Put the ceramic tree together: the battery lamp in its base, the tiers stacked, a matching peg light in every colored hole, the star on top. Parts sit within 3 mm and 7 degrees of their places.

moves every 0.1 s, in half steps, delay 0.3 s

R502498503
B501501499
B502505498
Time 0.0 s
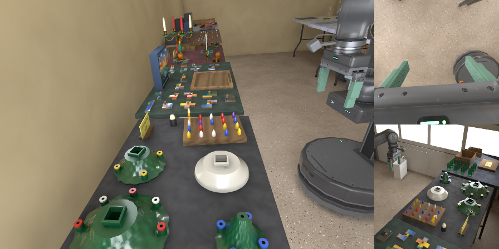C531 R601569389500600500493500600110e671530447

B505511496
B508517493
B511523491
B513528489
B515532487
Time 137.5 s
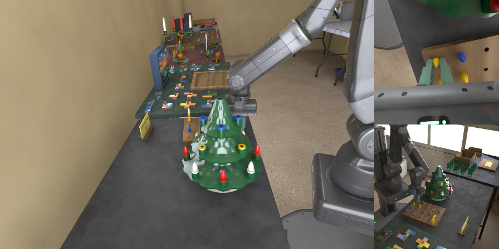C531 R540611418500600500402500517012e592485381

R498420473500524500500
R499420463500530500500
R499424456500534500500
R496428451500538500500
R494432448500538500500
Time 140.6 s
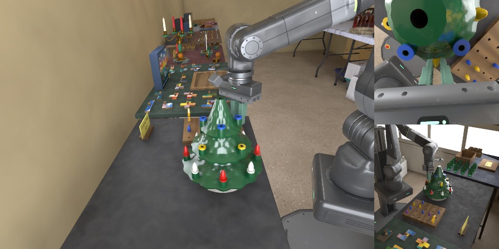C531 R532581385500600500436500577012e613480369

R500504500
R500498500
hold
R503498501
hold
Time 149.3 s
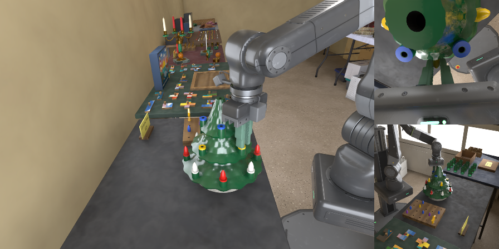C531 R530582358500600500577500564012e611480366

R501498502
hold
hold
R500498500
hold
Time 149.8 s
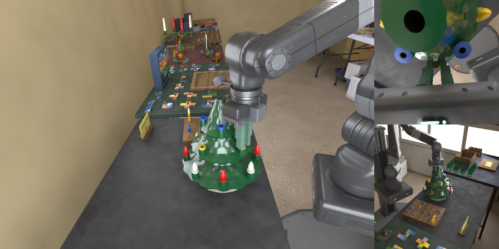C531 R530582358500600500577500564012e611480366

hold
R498496501
hold
R501498502
hold
hold
R501498502500500500515
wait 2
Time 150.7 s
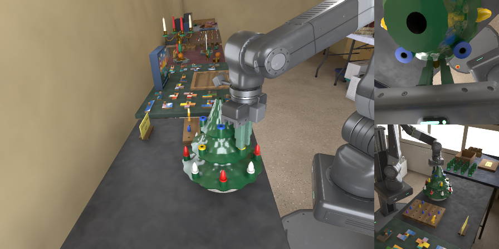C531 R529582358500600500577500564012e611480366

hold
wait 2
R507490496
R519470484
R533460492501506502500
R547462516500520500500
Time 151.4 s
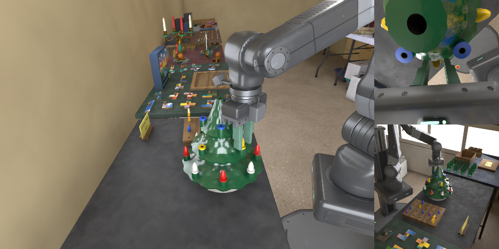C531 R529582359500600500577500564027e611480366

R550472545500530500500
R544488567500534500500
R535502579500536500500
R524510583500538500500
R511516584500538500500
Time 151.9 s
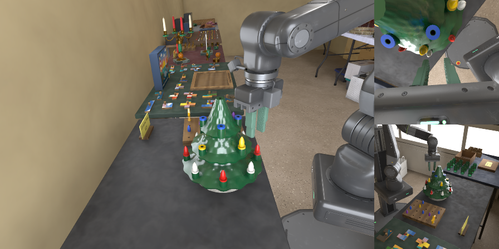C531 R539573361500600500585500553027e624480370

R502522585502538499500
R495526585502538499500
R487528584500536500500
R480528584500536500500
R474530581502538499500
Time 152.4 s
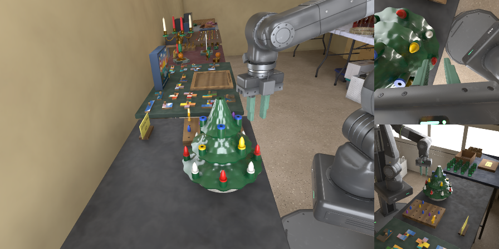C531 R544576383500600500598500521027e627480369

R470532578502538499500
R469532577503536501500
R468536575503536501500
R466538572501538502500
R465544567500538500500
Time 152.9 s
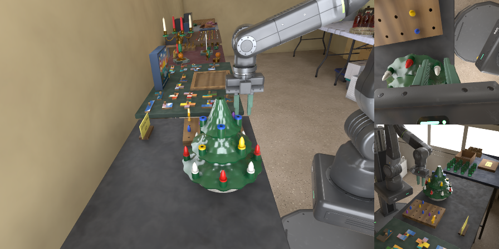C531 R538585408500600499598500482027e608481374

R470552560500536500500
R479552543502528499500
R488544523503518501500
R495528508501508502500
R500510500
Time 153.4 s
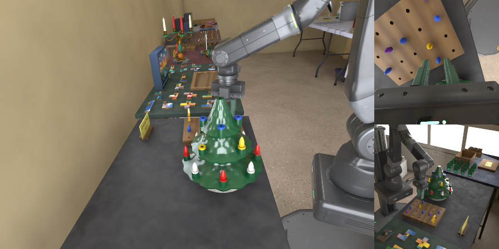C531 R530596424500600499588499452027e593485382

hold
hold
R502500499
R502502499
R503520501
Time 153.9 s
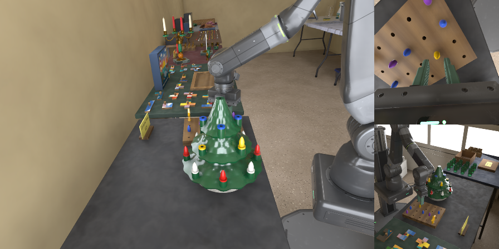C531 R528603427500600500583500445027e587487385

R503536501
R502538499
R502530499
R502516499
hold
hold
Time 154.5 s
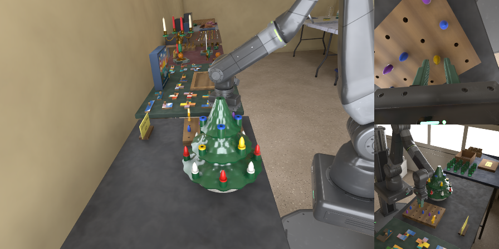C531 R528610428500600500584500445027e582489387

R502498499500502500472
hold
hold
hold
hold
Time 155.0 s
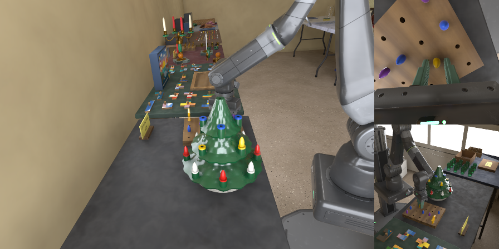C531 R528611428500600500583500444027e582489387

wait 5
R502500499
hold
hold
R502472499
R500442496
R485424486501502502500
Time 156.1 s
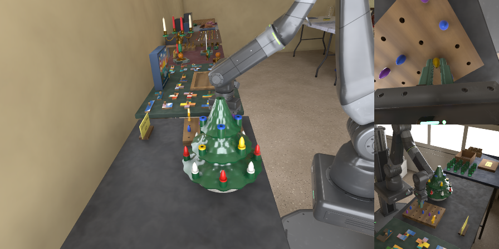C531 R528611428500600500583500444012e582489387

R465422472500504500500
R445428458500508500500
R433436447500510500500
R431446439500510500500
R433450430500510500500
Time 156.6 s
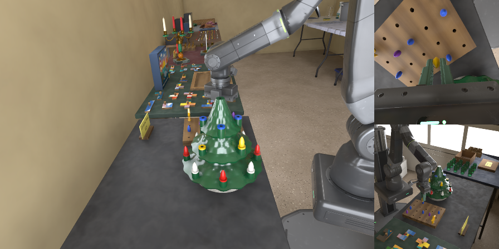C531 R521593422500600500581500441012e589486381

R437454426500510500500
R443456420498510501500
R452458415498510501500
R458458411498510501500
R469462405500508500500
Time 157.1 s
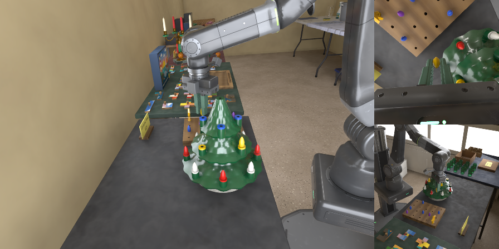C531 R504581405500600501576500435012e585487376

R480466400500508500500
R494470396498510501500
R507478398498510501500
R523496410498508501500
R534510428500508500500
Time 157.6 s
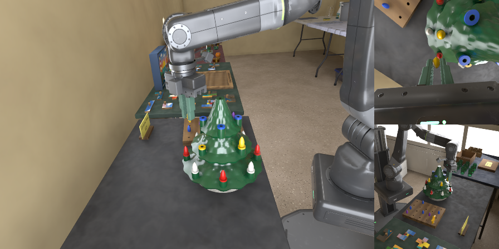C531 R495571379500600501570500428012e583487368

R535520461500506500500
R526524489
R515516502
hold
hold
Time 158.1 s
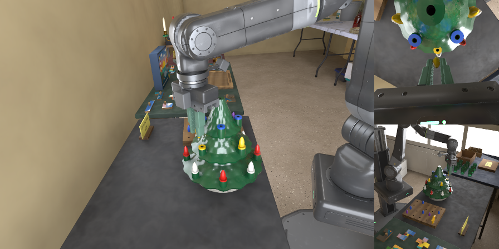C531 R502572360500600501564501424012e589485362

hold
hold
hold
R501498502
R502498503
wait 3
R503506501
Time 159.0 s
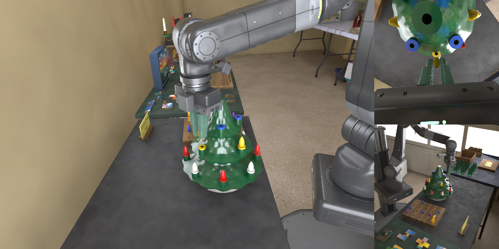C531 R502573361500600500564500424012e590485362

R504514502
hold
hold
hold
R500510500
R499518498
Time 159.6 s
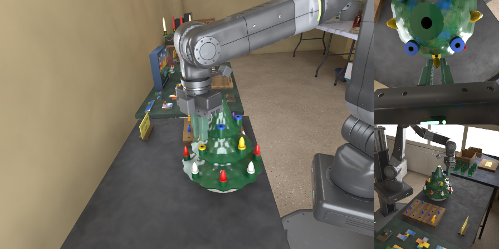C531 R503575361500600500564500424012e590485362

R500520500
R501516502
R501516502
R503516501
R503518501
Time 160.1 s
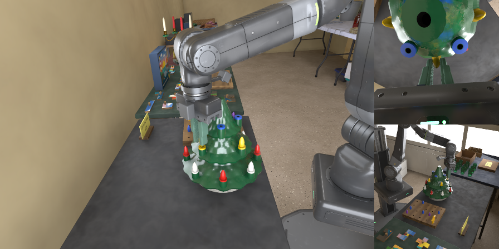C531 R502579361500600500564500424012e588486362

R501520502
hold
hold
R503504501
R503498501
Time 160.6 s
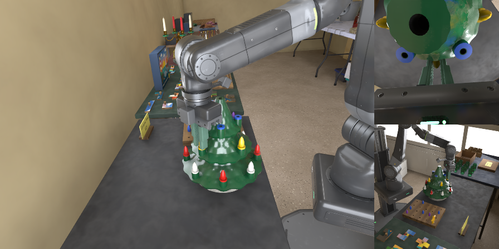C531 R502582361500600500565501424013e587486362

hold
hold
R501498502500502500515
hold
hold
hold
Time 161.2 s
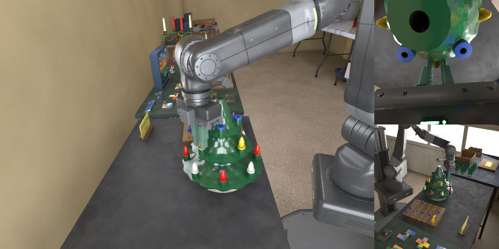C531 R502582361500600500564500423012e587486362

hold
hold
R499496498
R490480492
R477462493498498501500
R466456518498490501500
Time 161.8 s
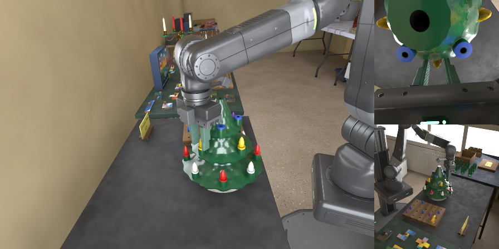C531 R502582361500600500564500423027e587486362

R461462549500482500500
R467478578500476500500
R476496596500474500500
R488512605500472500500
R497524604500472500500
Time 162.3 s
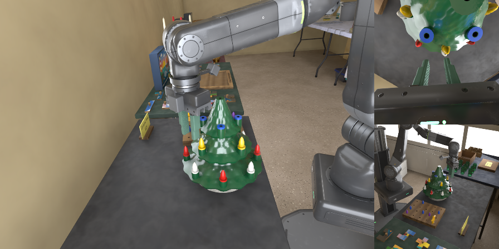C531 R494573367500600500571500429027e582488364

R508532603501472502500
R513540600501472502500
R513544597500472500500
R511546596502472499500
R506548596503472501500
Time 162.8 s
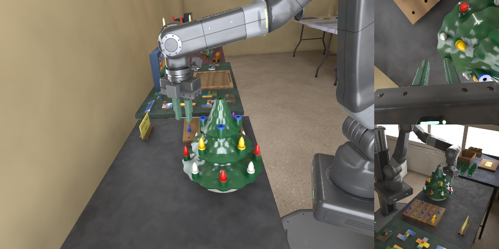C531 R492578392500600499585500448027e578490372

R501550592501472502500
R499556580500474500500
R497558565500476500500
R497550541501484502500
R500536519503492501500
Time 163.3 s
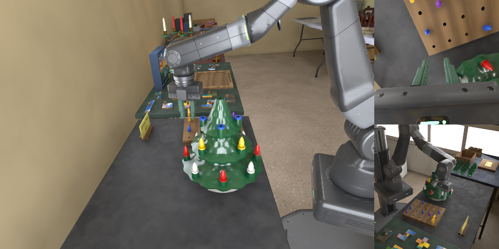C531 R493593421500600499597500475027e568496385

R500518504
R502506499500498500500
R502500499
hold
hold
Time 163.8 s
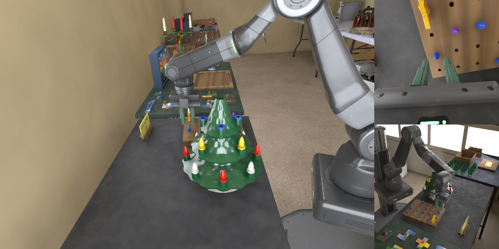C531 R493603429500600500599500486027e564500389

hold
hold
R501498497
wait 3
R502518499
R502538499
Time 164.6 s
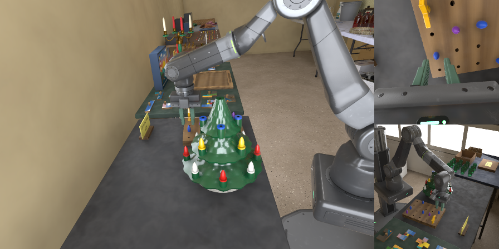C531 R493603428500600500599500486027e564500389

R502540499
R502528499
R502516499
hold
hold
R503496501500500500472
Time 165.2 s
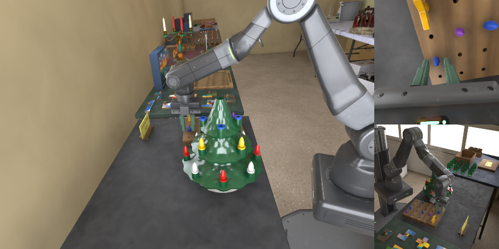C531 R493611428500600500599500486027e560502390

hold
R502498499
hold
hold
hold
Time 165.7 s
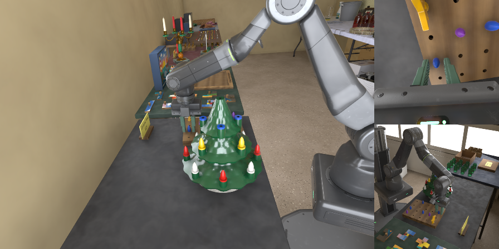C531 R493611428500600500599500486027e560502390

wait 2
R502470499
R502438496
R510416482
R520408463
R523412440
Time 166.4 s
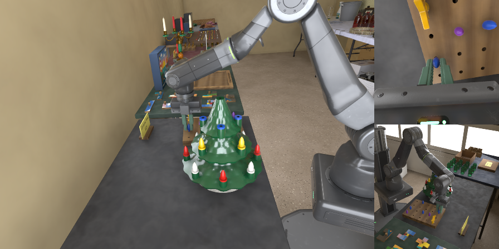C531 R493605428500600500599500486012e563500389

R522422427500498500500
R516430418
R513430416500498500500
R508430416
R505430415497498499500
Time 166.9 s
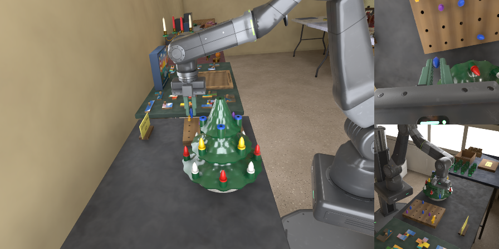C531 R497585414500600500599500487012e575492381

R507432414497498499500
R512432414500498500500
R516434414500498500500
R524440411
R536452411498498501500
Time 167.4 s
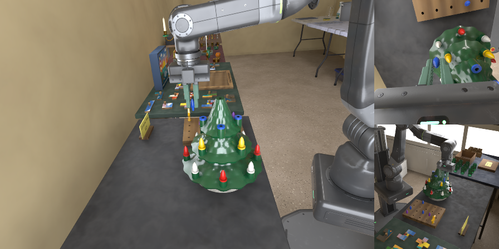C531 R499564388500600500599500489012e588485370

R548464413
R557486424499498498500
R559510439499498498500
R542526466
R523530488
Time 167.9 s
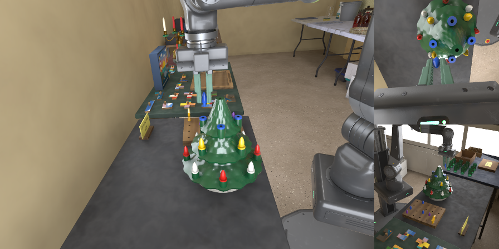C531 R508553366499600500599501490012e599483366

R509520499
hold
hold
hold
hold
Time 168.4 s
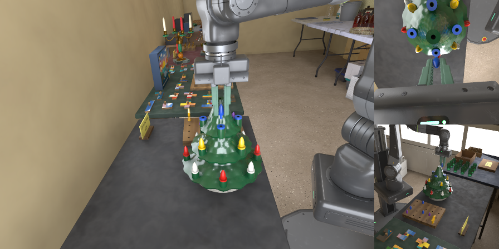C531 R516558360500600500600500491012e606481365

R502500503
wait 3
R499506503
R500514504
hold
hold
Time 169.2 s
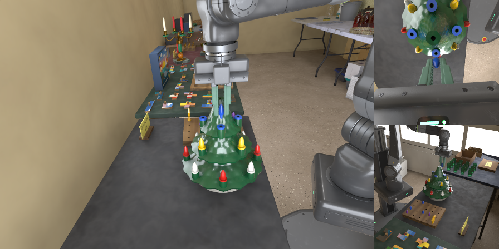C531 R516559360500600500600500491012e606481365

hold
R500510500
R501520497
R502520499
R500516500
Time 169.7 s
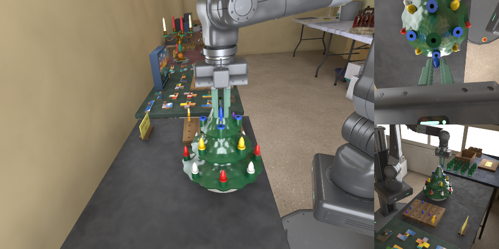C531 R516561361500600500600500491012e606481365

R501516502
R503518501
R503520501
R500520500
R500518500
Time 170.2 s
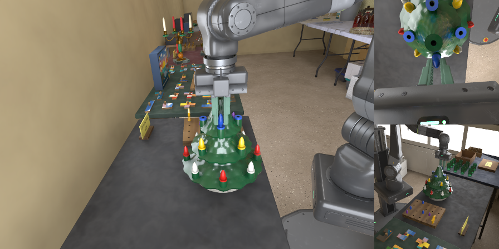C531 R516565360500600500600500491012e605481365

R501512502
R501506502
R501500502
R501498502
hold
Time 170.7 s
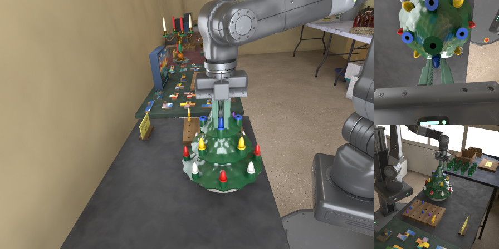C531 R516567360500600500600500491012e604481365

hold
R500498500500500500515
hold
hold
R503498501
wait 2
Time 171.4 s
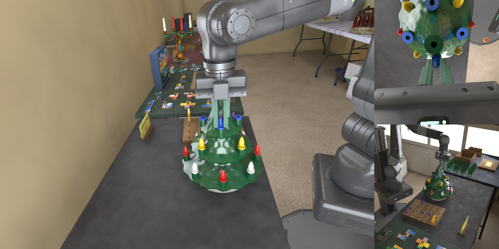C531 R516567360500600500600500491012e604482365

R501488497
R504466491
R515452494501492502500
R531450509500480500500
R546462526500470500500
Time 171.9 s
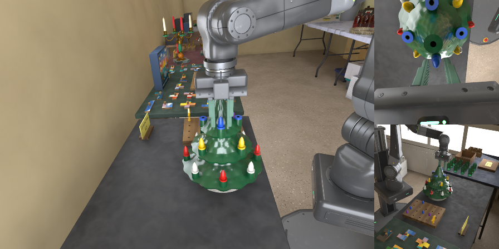C531 R516565360500600500600500491027e605481365

R551482539500466500500
R551500546500464500500
R545512552500464500500
R540522555500464500500
R534530557500464500500
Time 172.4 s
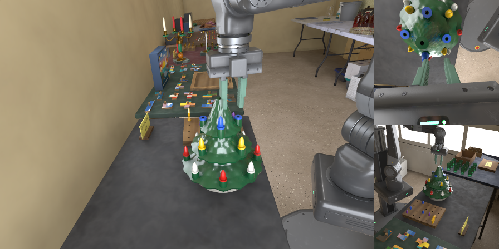C531 R525556364500600500599500511027e616480368

R525534557502464499500
R518538557502464499500
R512542556500464500500
R508542556500464500500
R503542556502464499500
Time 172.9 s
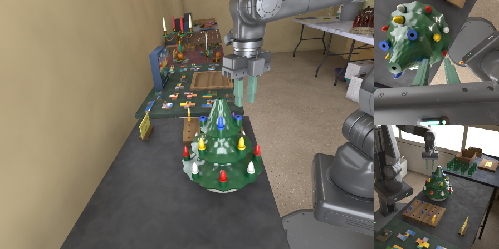C531 R534562379499600500590501544027e623480369

R498544555502464499500
R495546554500466500500
R492546553501466502500
R490546553501464502500
R487546552502464499500
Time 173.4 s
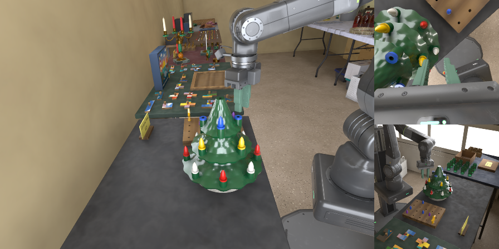C531 R536575396500600500567500574027e615480370

R485548549502464499500
R484548547501464502500
R486552543501464502500
R488556538500464500500
R490554527500470500500
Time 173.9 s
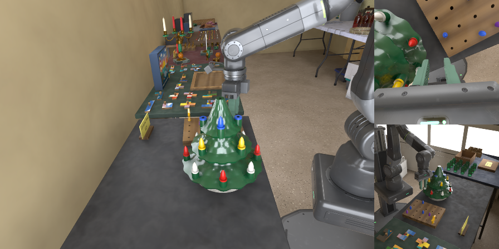C531 R532587408500600500542500591027e604481374

R497542514501482502500
R499526503501492502500
R500510500
hold
hold
